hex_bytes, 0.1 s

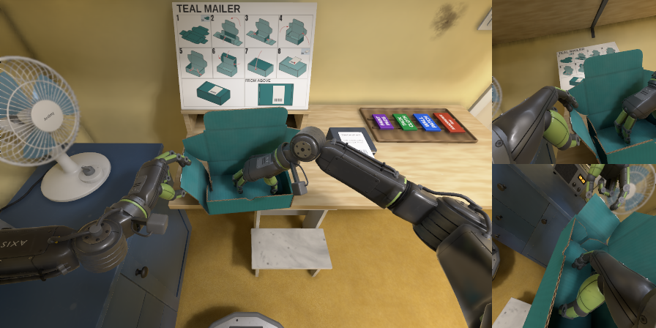R 29 532 370, -2 100 9, -100 -2 8, 80, tips 14 -3 124, 22 90 126, 6 94 125, -10 40 65, -21 39 59. L -144 418 330, 46 68 57, 17 56 -81, 46, tips 4 -16 123, 24 -77 125, 6 -77 125, -10 -40 66, -21 -39 60. Base. Head 0 49. Camera 1409, 0 75 66, 100 0 0

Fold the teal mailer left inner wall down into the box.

8008008008008008002C78008008008008008008008008008008008008008008007E780382A7147A9798A808297F97F7800800800800800800800800800800800800800800800800800
